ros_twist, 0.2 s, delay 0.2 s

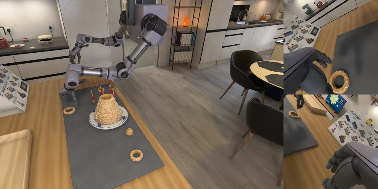R 470 -400 1035, 0 0 -100, 90 43 0, 22, tips 15 28 125, 22 65 125, 5 65 125, -11 41 66, -27 38 59. L 590 75 955, -2 0 -100, -50 86 1, 93, tips 15 7 124, 25 -101 125, 5 -101 125, -11 -40 66, -27 -38 59. Base. Camera 581 1120 1583, -38 -76 -53, -90 44 1

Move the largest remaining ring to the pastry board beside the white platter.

right_twist: {linear: {x: 0.000, y: 0.000, z: 0.000}, angular: {x: 0.00, y: 0.00, z: 0.00}}
right_gripper: {position: 0.022}
right_thumb: {thumb_x: 0.000, thumb_y: 0.000, thumb_z: 0.000}
right_index: {index_x: 0.000, index_y: 0.000, index_z: 0.000}
right_middle: {middle_x: 0.000, middle_y: 0.000, middle_z: 0.000}
right_ring: {ring_x: 0.000, ring_y: 0.000, ring_z: 0.000}
right_little: {little_x: 0.000, little_y: 0.000, little_z: 0.000}
left_twist: {linear: {x: 0.021, y: -0.014, z: -0.025}, angular: {x: 0.00, y: 0.00, z: 0.00}}
left_gripper: {position: 0.093}
left_thumb: {thumb_x: 0.000, thumb_y: 0.000, thumb_z: 0.000}
left_index: {index_x: 0.000, index_y: 0.000, index_z: 0.000}
left_middle: {middle_x: 0.000, middle_y: 0.000, middle_z: 0.000}
left_ring: {ring_x: 0.000, ring_y: 0.000, ring_z: 0.000}
left_little: {little_x: 0.000, little_y: 0.000, little_z: 0.000}
cmd_vel: {linear: {x: 0.000, y: 0.000}, angular: {z: 0.00}}
